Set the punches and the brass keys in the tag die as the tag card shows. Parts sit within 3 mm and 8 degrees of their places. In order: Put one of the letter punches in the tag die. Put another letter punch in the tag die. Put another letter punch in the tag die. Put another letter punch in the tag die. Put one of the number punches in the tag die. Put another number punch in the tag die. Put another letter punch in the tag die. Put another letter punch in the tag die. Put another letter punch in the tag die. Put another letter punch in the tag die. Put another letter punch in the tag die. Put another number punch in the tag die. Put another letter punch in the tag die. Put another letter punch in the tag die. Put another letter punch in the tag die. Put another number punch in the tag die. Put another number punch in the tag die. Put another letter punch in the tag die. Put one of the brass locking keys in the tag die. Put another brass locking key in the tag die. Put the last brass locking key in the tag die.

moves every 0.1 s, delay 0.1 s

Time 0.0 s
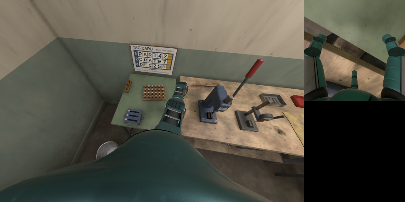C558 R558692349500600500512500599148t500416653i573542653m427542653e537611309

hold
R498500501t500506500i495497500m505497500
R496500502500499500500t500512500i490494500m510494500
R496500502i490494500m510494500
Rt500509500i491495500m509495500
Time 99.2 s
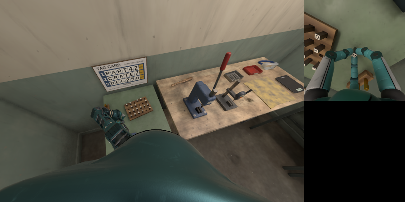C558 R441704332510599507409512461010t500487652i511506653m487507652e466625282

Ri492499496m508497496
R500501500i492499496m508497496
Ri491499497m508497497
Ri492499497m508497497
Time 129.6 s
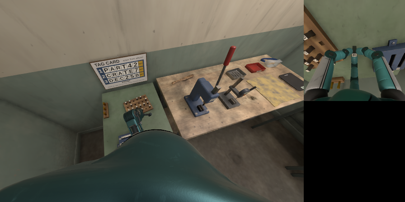C558 R479691324488599499458494410010t500486652i512507652m489506652e507646250

Ri494495497
Ri494495497
R500500500i494495497
Ri494494496m505496497
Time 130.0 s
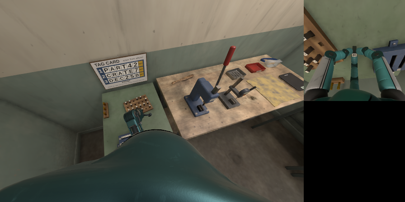C558 R479691324488599499457494410011t500486652i512507652m489506652e507646250

R500502500i494494496m505496497
R501506499502500501500i494494496m505496497
R501507499i494494497
R501507499i494494497
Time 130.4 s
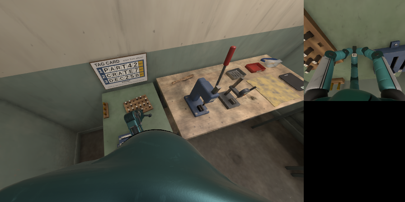C558 R480693323488599501457495410010t500486652i512507652m489506652e508646249

R500505501i494494497
R500504501i494494496
R500503501i494494496
R500502500t500506497i494494496m505496497
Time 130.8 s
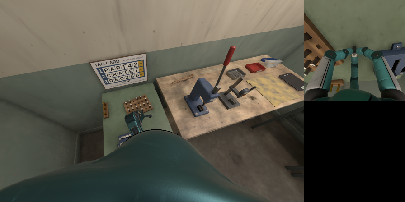C558 R479696324487599501457495410010t500486652i512507652m489507652e508646249

R500501499i494494496m505496497
Ri494494497m505496498
R500501500i494494497m505496498
Rt500505498i494494497m505496498
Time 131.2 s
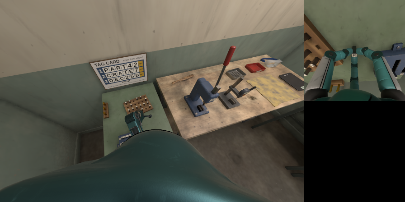C558 R479696324487599501457496410010t500486652i512507652m489507652e508647249

Ri494495497m505496498
Rt500502499i497497499m502498499
Rt500500499i501500500m500500499
Rt500499500m499501500
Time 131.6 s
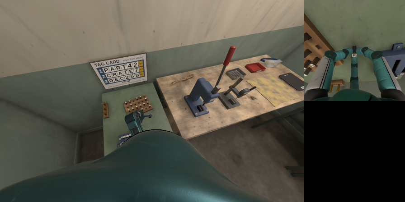C558 R479696324487599501457496410011t500486652i512507653m488507653e508647249

Rt500499500i502501500m498501500
Rt500498500i502501500m498501500
Rt500497500i502501500m498501500
Rm498501500
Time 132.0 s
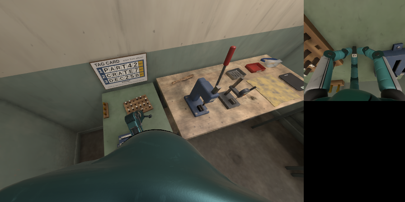C558 R479696324487599501457495410016t500483652i514508653m486508652e508646248

Rt500499500i502501500m498501500
R500497500
R500493500
R499488500499505499500t500499500
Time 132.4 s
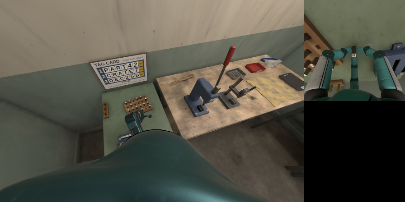C558 R479695323488599501457495410019t500482652i516509653m485509652e508646249

R499484501498512497500
R499486501497518495500
R498492501495522494500
R498497502495523494500
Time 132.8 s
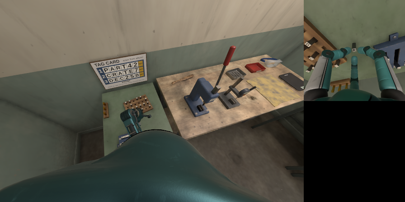C558 R479689324493600500440495420020t500481652i516509653m484509652e506646253

R499499502495521494500
R499500501495517495500
R500500501496514497500
R500500500497510498500
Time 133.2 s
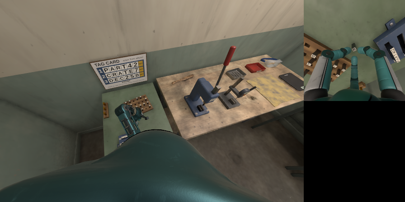C558 R479689324500600494417496444020t500481652i516509653m484509652e499644263

R500500500497506499500
R500500500499503499500
hold
R500500500500500500500
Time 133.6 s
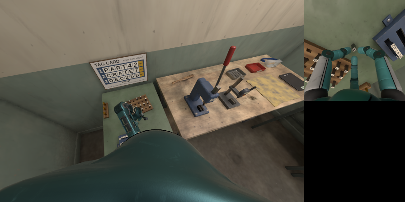C558 R479689324501600492414496449020t500481652i516509653m484509652e498643265

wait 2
R500502500
R500505500
R500509500
R500510500
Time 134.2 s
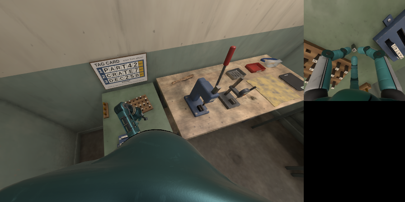C558 R479690324500600492414496449020t500481652i516509653m484509652e498643265

R501510500499501500500
R500508501i499499500
R500505501500500500500t500504500i495497500m504498500
R500503500
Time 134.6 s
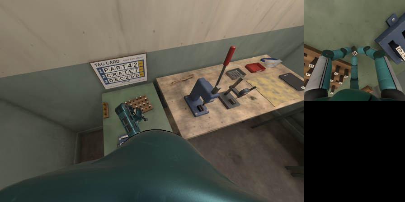C558 R479694324500600491413496450020t500481652i516509653m484509652e498643265

R500502499t500504500i495497499m504498500
Rt500504500i495497499m505497500
Rt500499500i498499499m501499499
Rt500503498i494497497m505497497
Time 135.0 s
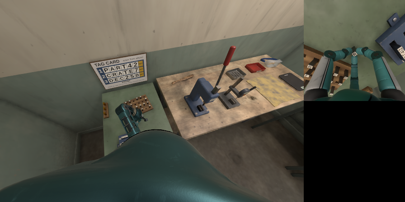C558 R479695324500600491414496450012t500485652i512507653m487507653e498643265

Rt500506496i490494494m509495494
R500498500t500508496m510494494
R500493500t500507497i492495495m509495495
R500485500t500505498i493496496m508495496
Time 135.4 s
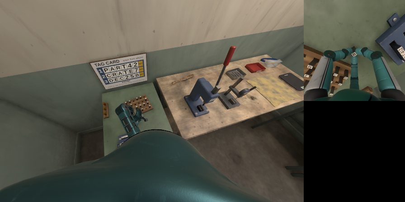C558 R479694324500600491414496450010t500486651i510506652m488507652e498643265

R500478500i494496497m507495496
R499472497501495500500
R496468492502488500500m507496497
R492473483502478501500i495496497m506496497
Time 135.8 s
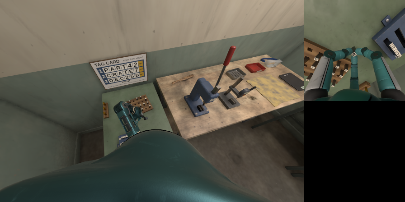C558 R479684323501600492417496445010t500485652i510506652m488507652e498643264

R488484474502466501500m506496497
R485493468502459501500m506495496
R484497466501457501500m506495496
R485499466500457501500m506495496
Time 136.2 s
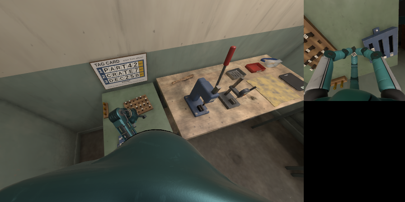C558 R473678312503600496455498411010t500485652i510506652m488507652e505646251

R485500468500459501500m506495497
R485500470500461501500i495496497m506495497
R486499472500464501500i495496498m506495497
R488500475500468501500i495496498m506495497
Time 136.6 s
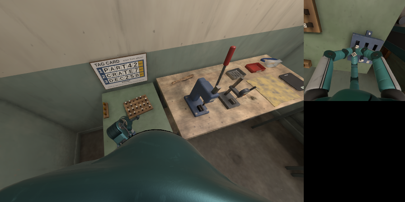C558 R467677300504600499508498400010t500485652i510506652m488507652e512647243

R489501477499471501500i495496498m506495497
R491502480499475501500i495496497m506495497
R492503483500479501500i495496497m506495497
R493506487500483501500i495496497m506495496
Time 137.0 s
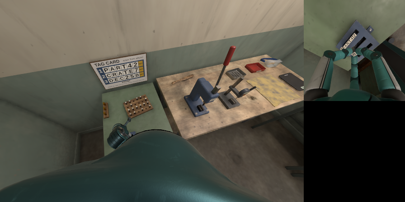C558 R463678290504600500551498414010t500485652i511506653m488507652e518646239

R495509490499487500500i495496497m506494496
R497509493499492500500i495496497m506494496
R499507497500496501500i495496497m505494497
R500504499i496496497m505494497
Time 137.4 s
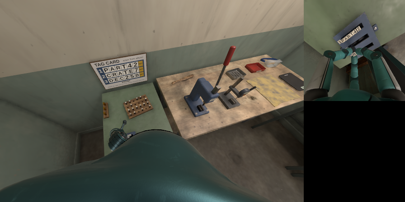C558 R460681285504600501567498426010t500485652i510506652m488507652e522646237

R500502500i496496497m505494497
Ri496496497m505494496
Ri496496498m505494497
Ri496496498m505494497
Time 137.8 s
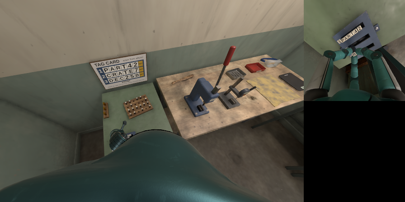C558 R460682285503600501568499427010t500485652i511506652m488507652e523645236

R501501500500498500500i496496498m505494497
R501503499501496499500i496496498m505494497
R501506499501496499500i496496497m505494496
R500510499i496496497m505494496
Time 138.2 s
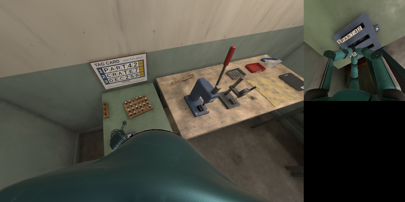C558 R460683284503600502570499429010t500485652i511506652m488507652e523645236

R500513500i496496497m505494496
R500513500i496496498m505494497
R500511500i496496498m505494497
R499510500i496496498m505494497
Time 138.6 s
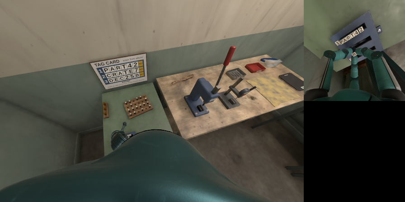C558 R460688284504600502572499430010t500485652i511506652m488507652e524645235

R498508499i496496498m505494497
R498506499i496496498m505494497
R499504500i496496498m505494497
R500504500i496496498m505494497
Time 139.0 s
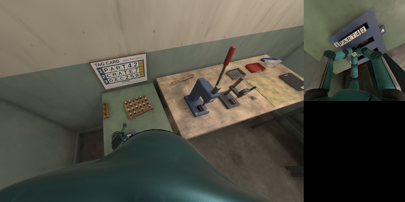C558 R460691284504600502572499430010t500485652i511506652m488507652e525645235

Ri497496498m505494497
Ri497496498m505494497
Rt500504498i498497498m504495497
Rt500503499i499498499m503496498
